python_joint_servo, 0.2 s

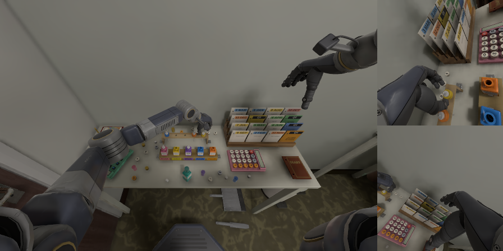R joints 68 92 -50 96 80 -96 24, 484 -343 434, 0 0 -100, 100 0 0, 96, tips 15 -12 123, 21 106 124, 4 106 125, -13 107 122, -28 104 102. L joints 4 66 -77 54 65 -49 -3, 600 -84 108, 0 1 -100, -64 77 0, 34, tips 15 -22 125, 24 -71 126, 6 -71 125, -10 -41 66, -22 -40 59. Torso joints 635. Base. Head 0 48. Camera 113 -2 694, 67 0 -74, 0 -100 0
right.servo_j([1.190, 1.612, -0.871, 1.670, 1.390, -1.680, 0.415])
right.gripper.move(0.096)
right.move_thumb(0.015, -0.012, 0.123)
right.move_index(0.021, 0.106, 0.124)
right.move_middle(0.004, 0.106, 0.125)
right.move_ring(-0.013, 0.107, 0.122)
right.move_little(-0.028, 0.104, 0.102)
left.servo_j([0.071, 1.156, -1.346, 0.944, 1.133, -0.856, -0.050])
left.gripper.move(0.034)
left.move_thumb(0.015, -0.022, 0.125)
left.move_index(0.024, -0.071, 0.126)
left.move_middle(0.006, -0.071, 0.125)
left.move_ring(-0.010, -0.041, 0.066)
left.move_little(-0.022, -0.040, 0.059)
torso.move(0.635)
base.move(0.000, 0.000, 0.000)
head.move(0.001, 0.837)

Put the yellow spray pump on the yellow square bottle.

left.servo_j([0.064, 1.120, -1.347, 0.918, 1.119, -0.816, -0.059])
left.gripper.move(0.024)
left.move_thumb(0.015, -0.028, 0.125)
left.move_index(0.024, -0.066, 0.126)
left.move_middle(0.006, -0.067, 0.126)
head.move(-0.001, 0.837)
